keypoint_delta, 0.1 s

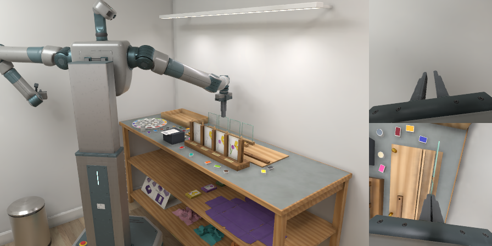R 274 621 2177, 0 100 -1, 80 0 60, 2. L -1056 414 2170, -36 -4 93, 93 1 36, 22. Base. Camera 774, -1 30 96, 100 2 0

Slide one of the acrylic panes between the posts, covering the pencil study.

R500475500503499503496499497 L500500500500500500500500500 B500500500
